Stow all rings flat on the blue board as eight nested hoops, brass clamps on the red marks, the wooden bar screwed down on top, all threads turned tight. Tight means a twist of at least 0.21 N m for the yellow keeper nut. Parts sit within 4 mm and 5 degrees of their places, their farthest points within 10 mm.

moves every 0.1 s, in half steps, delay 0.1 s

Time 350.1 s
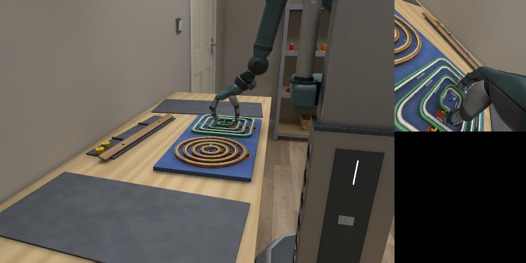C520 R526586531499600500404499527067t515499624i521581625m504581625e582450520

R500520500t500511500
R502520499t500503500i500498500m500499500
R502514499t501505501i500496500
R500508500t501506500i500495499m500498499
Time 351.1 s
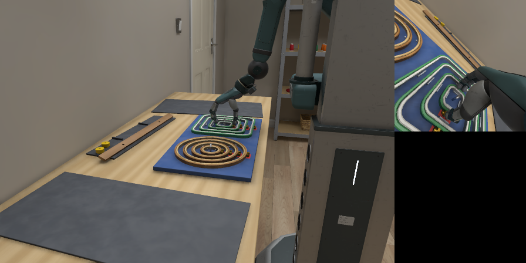C520 R525590531498600500404498527057t515507625i521577625m504580625e578453521

R502478499
R500458500t501512499m500497499
R500444500t501514498i500492499m500491499
R500450500t501512497m500491499
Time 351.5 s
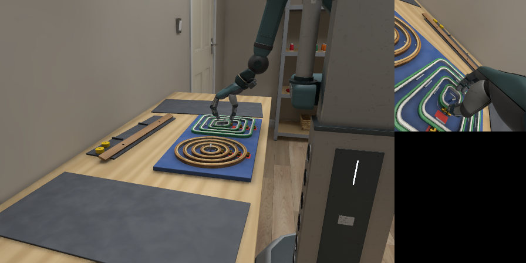C520 R525585531499600500404499527039t516519625i521570624m504577625e583449519

R500474500t499498500i500505501m500499501
Rm500503501
hold
R500498500
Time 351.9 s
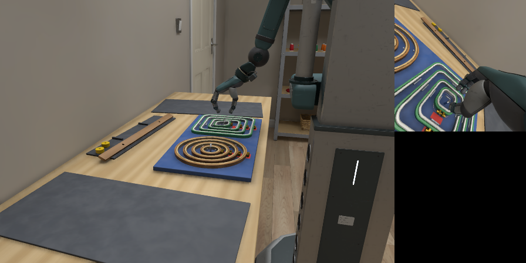C520 R525578531499600500404499527035t515522624i521572625m504573625e588445518

R500492500
R500488500
hold
hold
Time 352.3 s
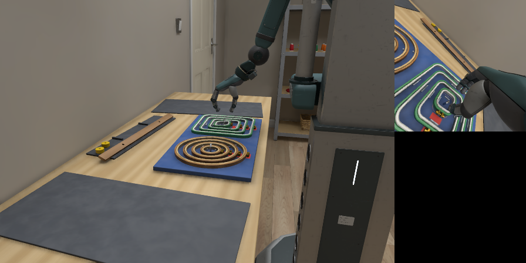C520 R525577531499600500404499527038t515520624i521573625m504573625e590444518

hold
R496506501500500494500t500491500i500509500m500509500
R494512502498498488500t500488500i500512500m500512500
R490520502495498482500
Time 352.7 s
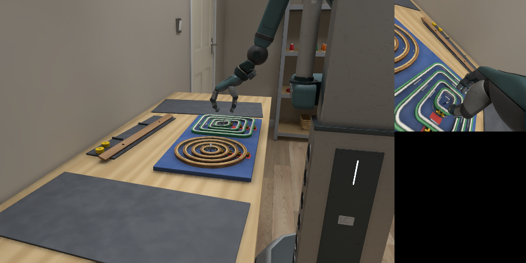C520 R525578531502600500404502526047t515516624i521578625m504578625e589444518

R487526501493498477500
R489526500494498479500
R492522501497498486500
R496518500
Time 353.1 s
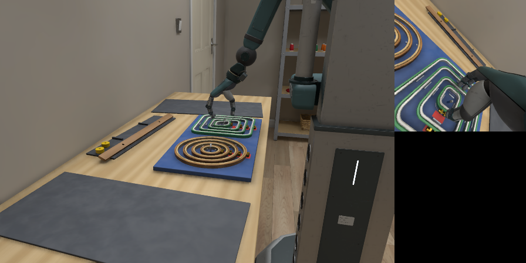C520 R523583531517599496405517525061t515509624i521585625m504585625e584448519

R498514501499500498500
hold
hold
hold
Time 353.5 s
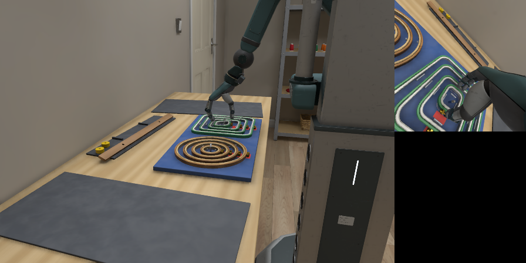C520 R523585531519598496405519524061t515509624i521585625m504585625e581450519

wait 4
R500504500
R500510500
R500510500
R502508499
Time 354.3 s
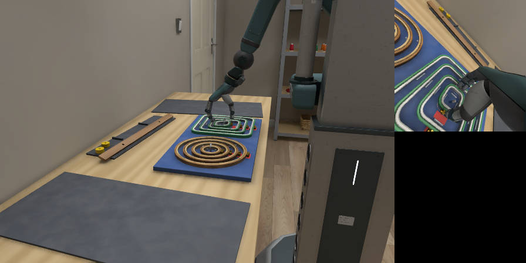C520 R523586531519598496405519524061t515509624i521585625m504585625e581451520

R504508499
R506506498
R506504498
R506502498
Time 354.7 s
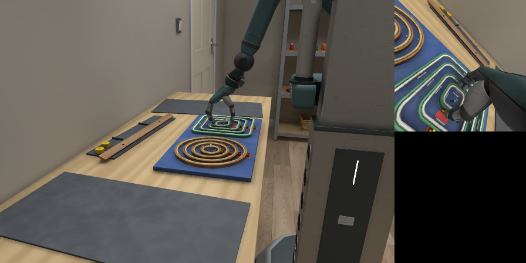C520 R524588531518598496405519524061t515509624i521585625m504585625e580452520

R506502498
R506502498
hold
hold
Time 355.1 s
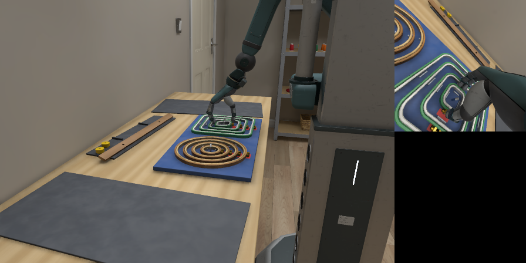C520 R525588531518598496405519524061t515509624i521585625m504585625e580451520

R502502499
Ri500501500
Rm500500501
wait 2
R502502499
R504502499
R506502498
R506502498
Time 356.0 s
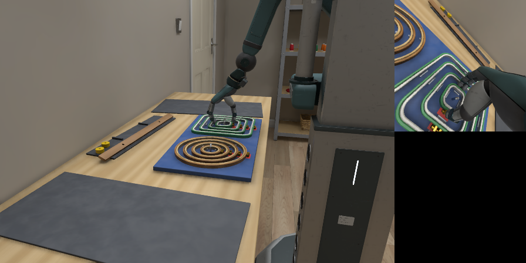C520 R525588531518598496405518524062t515508624i521586625m504585625e580451520

hold
hold
R502502499
Rm501501500
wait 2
R502494499
R500486500500500500500i500499500
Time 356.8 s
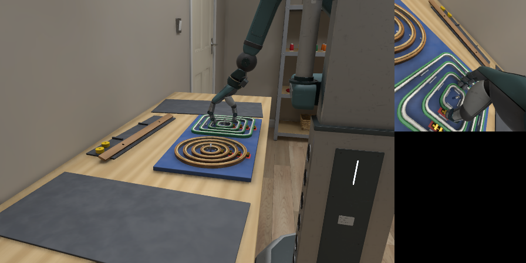C520 R526588531518598496405519524063t515508624i521586625m505586625e580451520

R498478501501500504500m499499500
R498472501502502512500
R499466503505502519500
R497462503507502523500
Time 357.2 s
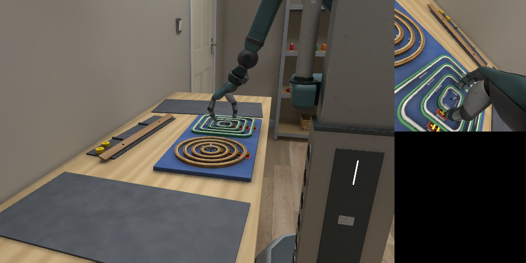C520 R525584531514599497404515525062t515508624i521585625m504586625e584448519

R499470503505502519500
R499480503502502512500
R499490503502500506500
hold
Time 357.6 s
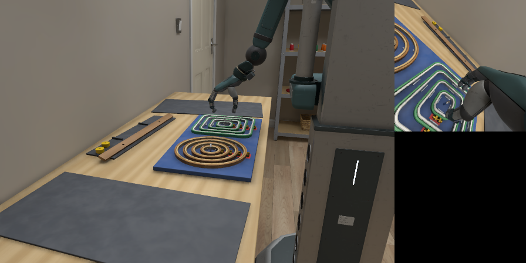C520 R524578532501600500404501526062t515508624i521585625m504585625e589445518

hold
hold
hold
R501508497500498500500t500506500i500495500m500495500
R503516497502496499500
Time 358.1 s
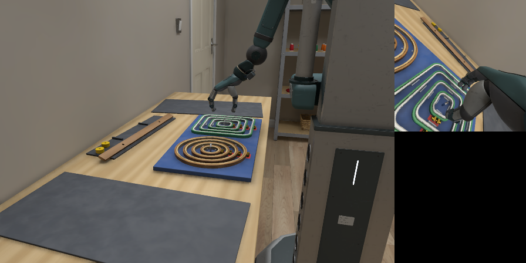C520 R524577532500600500403500526062t515508624i521585625m504585625e589445518

R505530496504494500500i500495500m500495500
R505538496507492502500i500499500m500499500
R505534496506492500500t500507500i500495500m500498500
R503522497504494500500t500502500i500498500
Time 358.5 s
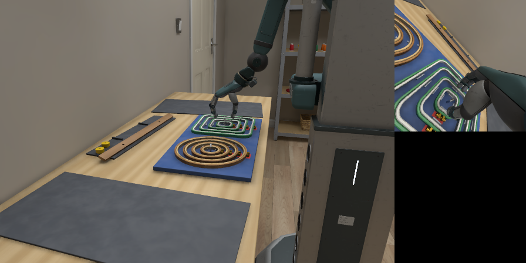C520 R525584531500600504402499521051t515514624i521580625m504580626e584448519

R503510497t501508499i500494499m500496499
Rt500498500i500501500m500499500
R500508500
R500516500
